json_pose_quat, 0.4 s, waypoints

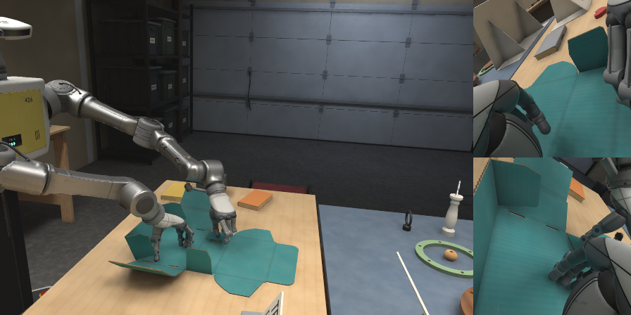R 712 -74 17, 1 1 -100, 43 90 1, 88, tips 10 -2 134, 24 101 136, 6 104 135, -12 105 131. L 843 29 20, 9 -10 -99, -67 73 -14, 29, tips 14 -19 122, 16 -81 124, 7 -47 80, -11 -44 71. Base. Camera 1142 -935 601, -25 92 -29, 96 27 4
{"right": {"position": [0.712, -0.074, 0.017], "rotation": [0.003, 0.221, 0.975, 0.006], "gripper": 0.088, "thumb": [0.010, -0.002, 0.134], "index": [0.024, 0.101, 0.136], "middle": [0.006, 0.104, 0.135], "ring": [-0.012, 0.105, 0.131]}, "left": {"position": [0.843, 0.029, 0.020], "rotation": [0.025, -0.362, 0.930, -0.065], "gripper": 0.029, "thumb": [0.014, -0.019, 0.122], "index": [0.016, -0.081, 0.124], "middle": [0.007, -0.047, 0.080], "ring": [-0.011, -0.044, 0.071]}, "base": [0.000, 0.000, 0.000]}

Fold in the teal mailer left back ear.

{"right": {"position": [0.711, -0.057, 0.022], "rotation": [-0.003, 0.261, 0.965, -0.001], "gripper": 0.092, "thumb": [0.010, -0.003, 0.134], "index": [0.024, 0.105, 0.135], "middle": [0.006, 0.106, 0.135], "ring": [-0.012, 0.106, 0.131]}, "left": {"position": [0.843, 0.050, 0.051], "rotation": [0.025, -0.363, 0.929, -0.067], "gripper": 0.020, "thumb": [0.016, -0.025, 0.122], "index": [0.018, -0.073, 0.124], "middle": [0.007, -0.047, 0.079]}, "base": [0.000, 0.000, -0.001]}
